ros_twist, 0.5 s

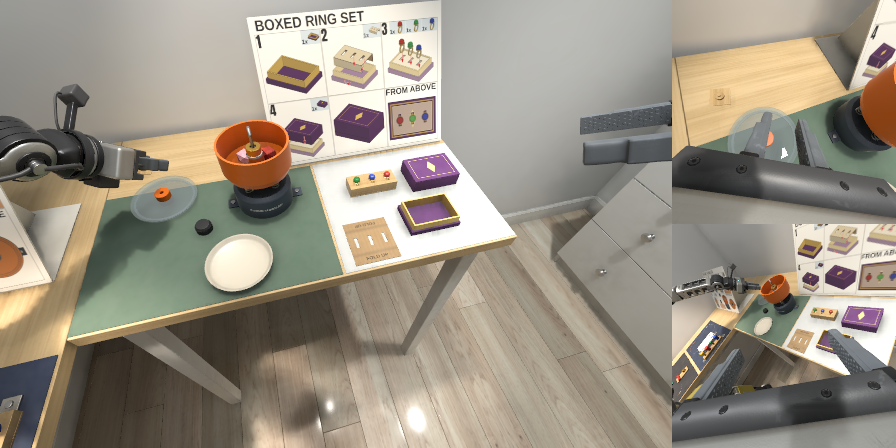R 388 -266 292, 38 80 -46, 80 -54 -28, 110. L 561 348 105, 70 -21 -69, -29 -96 0, 32. Base. Camera 116 1 484, 62 1 -78, 1 -100 0

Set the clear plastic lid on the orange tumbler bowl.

right_twist: {linear: {x: 0.000, y: 0.000, z: 0.000}, angular: {x: 0.00, y: 0.00, z: 0.00}}
right_gripper: {position: 0.110}
left_twist: {linear: {x: 0.002, y: 0.035, z: -0.050}, angular: {x: -0.06, y: -0.22, z: 0.07}}
left_gripper: {position: 0.032}
cmd_vel: {linear: {x: 0.000, y: 0.000}, angular: {z: 0.000}}
